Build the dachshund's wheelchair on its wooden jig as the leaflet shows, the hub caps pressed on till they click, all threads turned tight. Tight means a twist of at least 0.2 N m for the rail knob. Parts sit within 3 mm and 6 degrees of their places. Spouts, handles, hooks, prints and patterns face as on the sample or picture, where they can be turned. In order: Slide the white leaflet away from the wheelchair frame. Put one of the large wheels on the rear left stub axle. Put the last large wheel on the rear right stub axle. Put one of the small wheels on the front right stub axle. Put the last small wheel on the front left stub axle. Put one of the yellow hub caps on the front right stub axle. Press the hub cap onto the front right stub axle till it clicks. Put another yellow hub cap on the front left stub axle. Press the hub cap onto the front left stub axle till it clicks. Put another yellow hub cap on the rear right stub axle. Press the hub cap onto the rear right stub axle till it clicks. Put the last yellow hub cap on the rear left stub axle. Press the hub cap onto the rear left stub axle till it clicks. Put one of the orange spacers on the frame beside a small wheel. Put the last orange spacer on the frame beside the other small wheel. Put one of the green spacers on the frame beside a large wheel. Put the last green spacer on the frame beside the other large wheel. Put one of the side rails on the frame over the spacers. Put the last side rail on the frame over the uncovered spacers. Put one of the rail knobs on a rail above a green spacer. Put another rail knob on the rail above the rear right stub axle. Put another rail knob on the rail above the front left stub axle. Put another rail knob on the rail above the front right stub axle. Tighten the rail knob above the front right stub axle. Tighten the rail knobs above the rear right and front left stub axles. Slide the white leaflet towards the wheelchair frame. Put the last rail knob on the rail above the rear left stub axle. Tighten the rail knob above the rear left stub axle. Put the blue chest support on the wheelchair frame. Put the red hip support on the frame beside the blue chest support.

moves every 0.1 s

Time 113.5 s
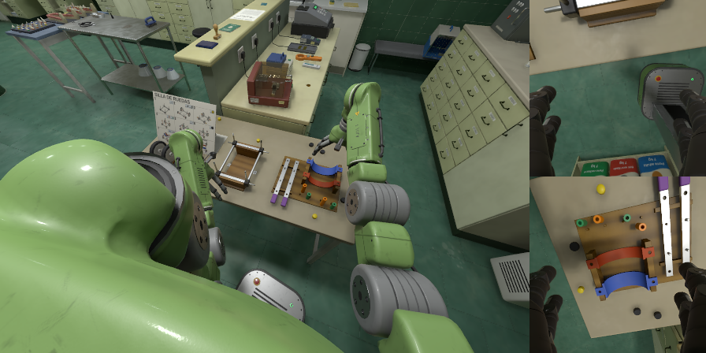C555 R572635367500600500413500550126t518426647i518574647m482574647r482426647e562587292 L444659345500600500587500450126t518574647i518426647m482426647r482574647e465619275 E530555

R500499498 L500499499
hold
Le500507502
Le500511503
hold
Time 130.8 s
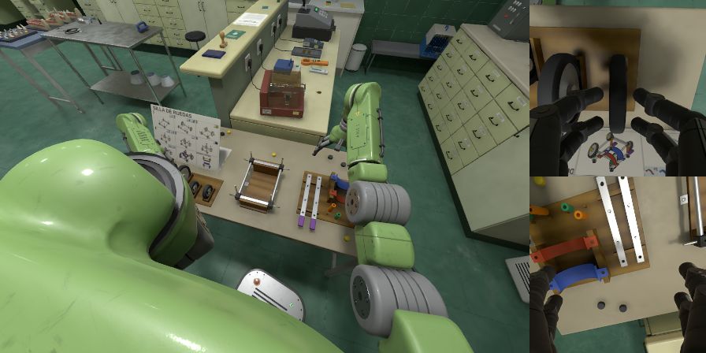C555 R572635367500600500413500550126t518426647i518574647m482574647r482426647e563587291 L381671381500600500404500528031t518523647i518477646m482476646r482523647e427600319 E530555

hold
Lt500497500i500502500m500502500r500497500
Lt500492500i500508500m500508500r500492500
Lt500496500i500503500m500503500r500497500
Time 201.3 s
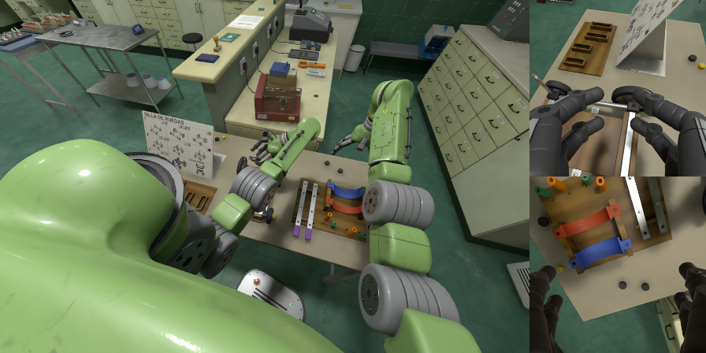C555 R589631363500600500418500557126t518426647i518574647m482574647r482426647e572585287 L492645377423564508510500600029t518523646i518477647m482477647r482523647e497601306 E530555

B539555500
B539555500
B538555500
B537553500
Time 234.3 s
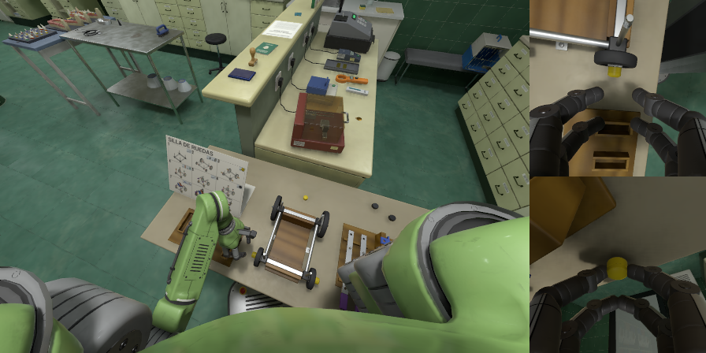C556 R683690276532587461577500563016t518484646i518516646m482505642r482495642e593621270 L482666287520596483473489404029t518522646i518477647m482478646r482523647e449620224 E492556

R497470515502499505500
R493466526503499509500
R487468534504498513500
R481473538506498516500
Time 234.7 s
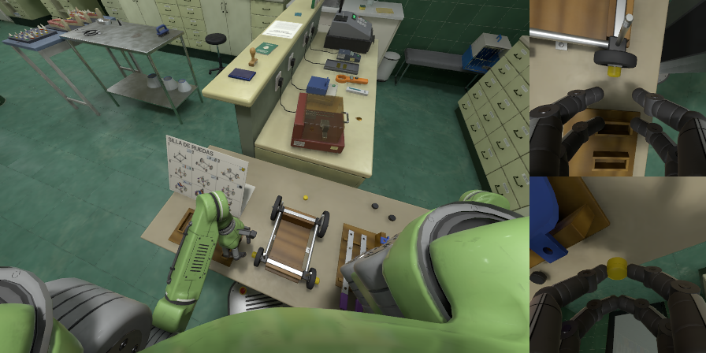C556 R678677288520592467575508566016t518484646i518516646m482505642r482495642e596614274 L482666287520596483473489404029t518522646i518477647m482478646r482523647e449620224 E492556

R475479537507499518500
R469484536507499518500
R464488533507498518500 L499500499
R460492531508498518500
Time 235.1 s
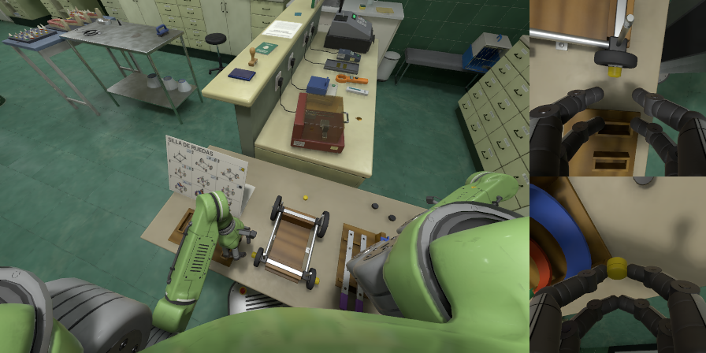C556 R664671304495597477570520569016t518484646i518516646m482505642r482495642e600606280 L482666287520596483473489404029t518522646i518477647m482478646r482523647e449620224 E492556

R458495528508499518500
R456498525508499518500
R455501522509499518500
R453504519509499518500
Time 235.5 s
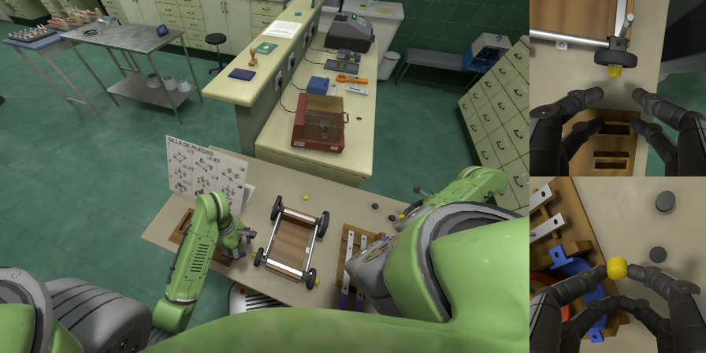C556 R644671315471595488562528573016t518484646i518516646m482505642r482495642e598604282 L482666287520596483473489404029t518522646i518477647m482478646r482523647e449620224 E492556

R452505516509499518500e491501498
R451507513509499518500e489507496
R450508510510499517500e486515493
R449510507510499517500
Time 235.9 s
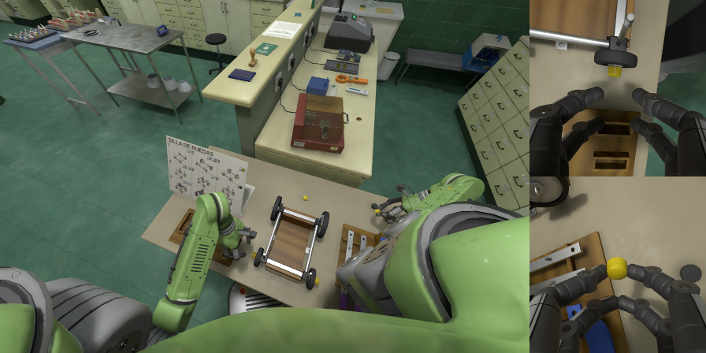C556 R623675321448585500553533578016t518484646i518516646m482505642r482495642e592608280 L482667287520596483473489404029t518522646i518477647m482478646r482523647e449620224 E492556

R449510504510499517500
R450511501511499517500
R450512497511499517500
R451512492511499516500
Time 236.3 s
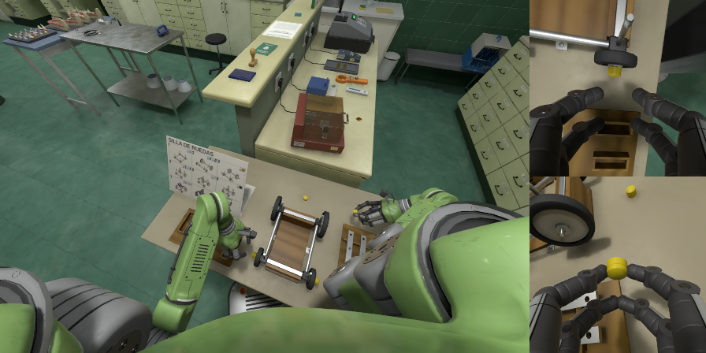C556 R600680321429569510543532584016t518484646i518516646m482505642r482495642e584615274 L482667287520596483473489404029t518522646i518477647m482478646r482523647e449620224 E492556

R452512487511498516500
R454512483511498515500
R458511476510498513500e480504483 Le500501500
R464508473507499509500
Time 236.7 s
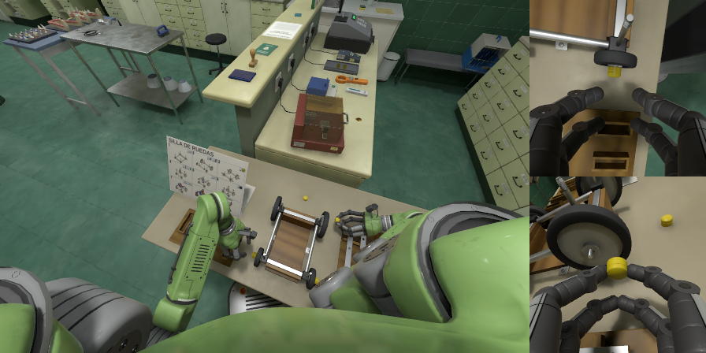C556 R581685313416551518535526590016t518484646i518516646m482505642r482495642e575621267 L482668287521596483473489404029t518522646i518477647m482478646r482523647e449622224 E492556

R475505477504499505500
R485502484502499503500
R493500492
hold
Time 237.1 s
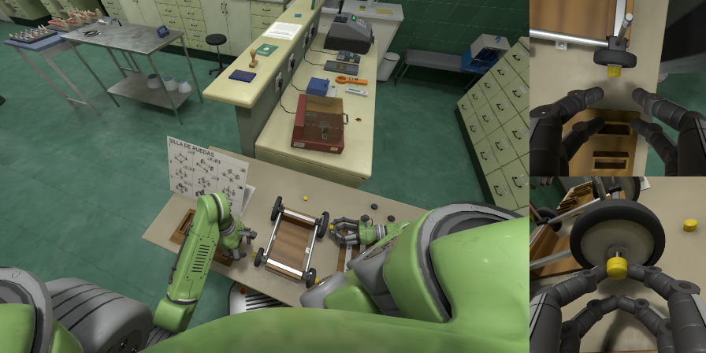C556 R576686307414548519534525591016t518484646i518516646m482505642r482495642e570620263 L482668287521596483473489404029t518522646i518477647m482478646r482523647e449622224 E492556

hold
hold
hold
hold
R499499499499500499500
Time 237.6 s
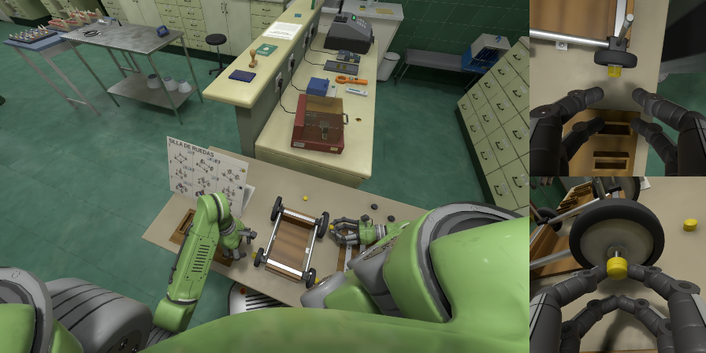C556 R576686307414548518534525591016t518484646i518516646m482505642r482495642e570620263 L482668287521596483473489404029t518522646i518477647m482478646r482523647e449622224 E492556

hold
R497499500499500499500
R495499501
R494500501
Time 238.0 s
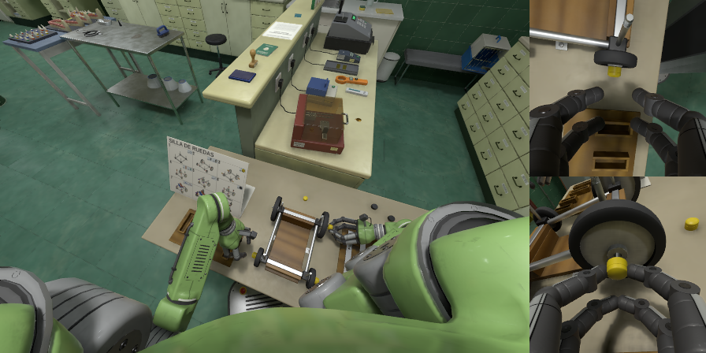C556 R575686308415549518534526590016t518484646i518516646m482505642r482495642e568621262 L482668287520596483473489404029t518522646i518477647m482478646r482523647e449622224 E492556

R494500501
R494499502
R494499502
hold
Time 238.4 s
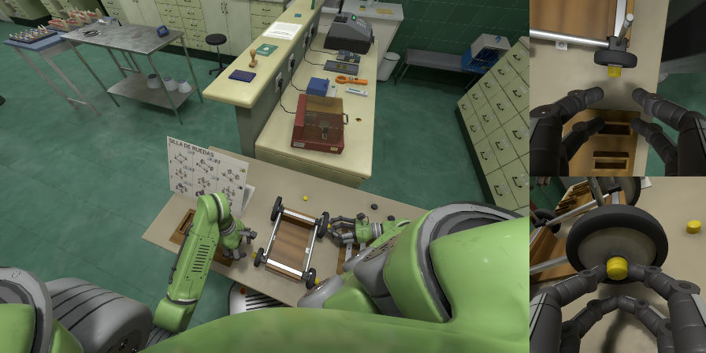C556 R572686309415549518534526590016t518484646i518516646m482505642r482495642e566621262 L482668287520596483473489404029t518522646i518477647m482478646r482523647e449622224 E492556

R498500500
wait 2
Rt500515494i500478491m500487494r500513494
Rt500505498i500492497m500495498r500505498
Rt500499500i500501500m500501500r500499500
Rt500499500i500501500
Rt500499500i500501500m500502500r500498500
Rt500498500i500502500m500502500r500498500
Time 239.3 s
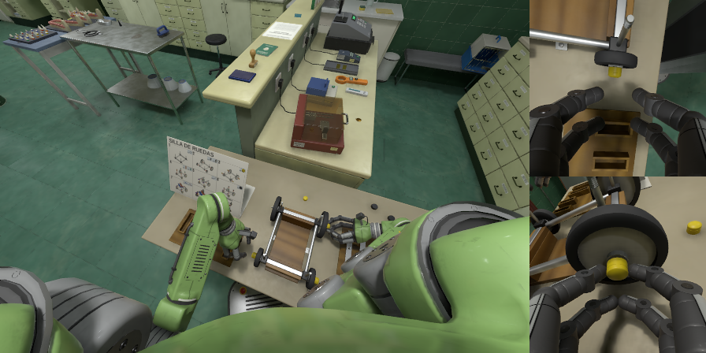C556 R572686309415549518534526590022t518481646i518519646m482508643r482492643e566622262 L482668287521596483473489404029t518522646i518477647m482478646r482523647e449622224 E492556

Rt500498500
R499499499
Rm500506501r500494501
Rm500509502r500491502
Rm500508502r500492502
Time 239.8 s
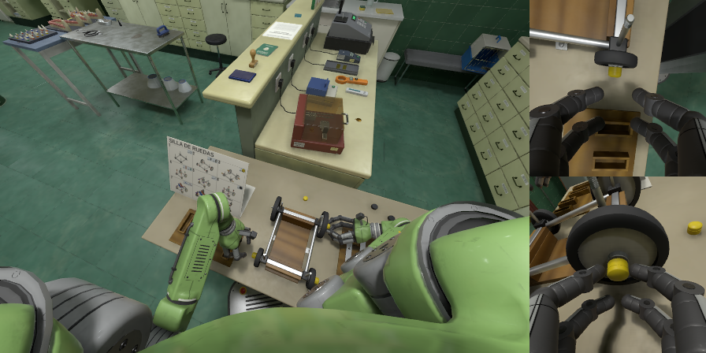C556 R572686309415549518534526590024t518480646i518520646m482513644r482487644e566622262 L482668287521596483473489404029t518522646i518477647m482478646r482523647e449622224 E492556

R502500499m500505502r500495502
R504500498m500503501r500497501
R505499497i500501500m500503501r500497501
R505499497t500502500i500498500m500500501r500500501
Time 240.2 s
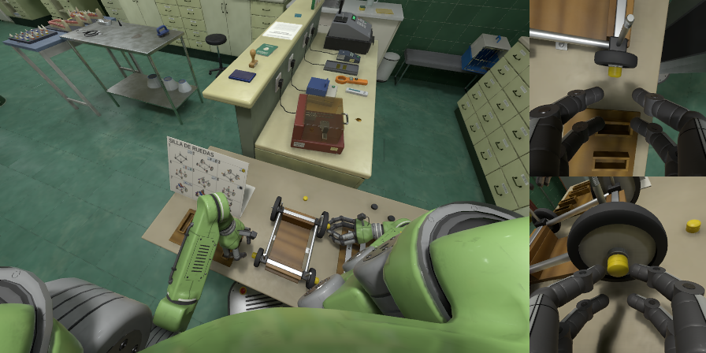C556 R574686308415549518534526590024t518480646i518520646m482518645r482482645e567621262 L482668287521596483473489404029t518522646i518477647m482478646r482523647e449622224 E492556

R505500498t500504500i500496500m500498501r500502501
R504500498m500497501r500503501
R504499497t500504500i500496500m500496500r500504500
R505499497t500504500i500496500m500495500r500505500
